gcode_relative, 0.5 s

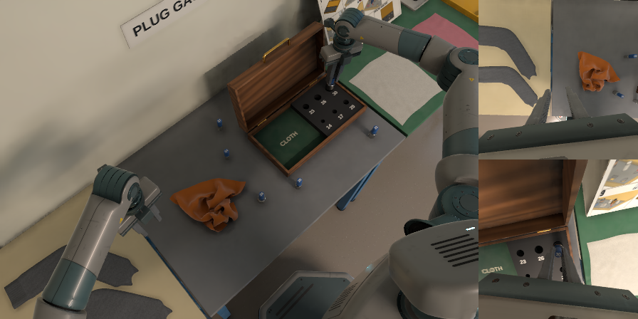R 618 -572 85, 0 0 -100, -37 -93 0, 17. L 580 234 241, 0 0 -100, 14 -99 0, 40. Base. Camera 200 233 1176, 34 -28 -90, -68 -73 -3

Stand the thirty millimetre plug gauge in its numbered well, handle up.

T1 G91 G1 X0.3 Y1.7 Z-6.5 A0.0 B0.0 C0.0 S9.0
